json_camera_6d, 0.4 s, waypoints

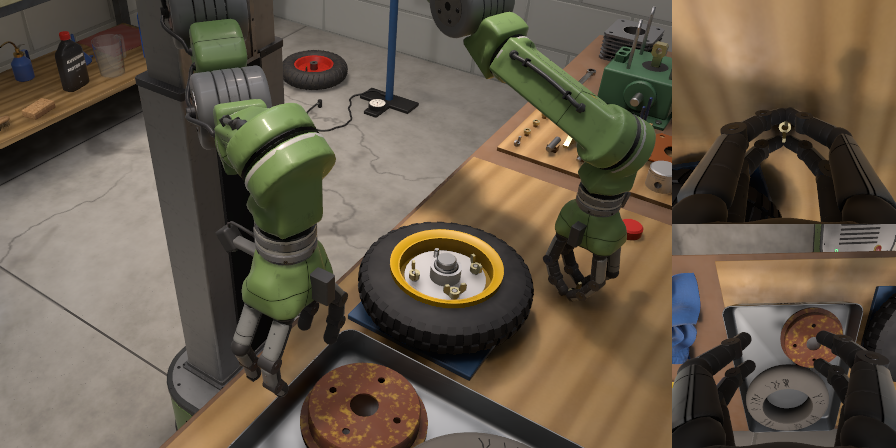R -47 139 782, 0 79 62, 58 -50 64, 72, tips 19 -44 147, 18 44 147, -18 44 147, -18 -44 147. L 360 91 1079, 0 79 62, 68 45 -58, 0, tips 19 6 145, 18 -3 145, -18 -7 146, -18 7 146. Base. Camera 1566, 0 -79 -61
{"right": {"position": [-0.047, 0.139, 0.782], "rotation": [-0.815, -0.355, 0.458, 0.580, -0.504, 0.640], "gripper": 0.072, "thumb": [0.019, -0.044, 0.147], "index": [0.018, 0.044, 0.147], "middle": [-0.018, 0.044, 0.147], "ring": [-0.018, -0.044, 0.147]}, "left": {"position": [0.360, 0.091, 1.079], "rotation": [0.730, -0.421, 0.538, 0.683, 0.450, -0.575], "gripper": 0.000, "thumb": [0.019, 0.006, 0.145], "index": [0.018, -0.003, 0.145], "middle": [-0.018, -0.007, 0.146], "ring": [-0.018, 0.007, 0.146]}, "base": [0.000, 0.000, 0.000]}

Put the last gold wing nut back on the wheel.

{"right": {"position": [-0.047, 0.139, 0.782], "rotation": [-0.815, -0.355, 0.458, 0.580, -0.504, 0.640], "gripper": 0.072, "thumb": [0.019, -0.043, 0.147], "index": [0.018, 0.044, 0.147], "middle": [-0.018, 0.044, 0.147], "ring": [-0.018, -0.043, 0.147]}, "left": {"position": [0.360, 0.070, 1.063], "rotation": [0.730, -0.421, 0.538, 0.683, 0.450, -0.576], "gripper": 0.000, "thumb": [0.019, -0.002, 0.141], "index": [0.018, 0.010, 0.138], "middle": [-0.018, 0.008, 0.138], "ring": [-0.018, -0.009, 0.139]}, "base": [0.000, 0.000, 0.000]}
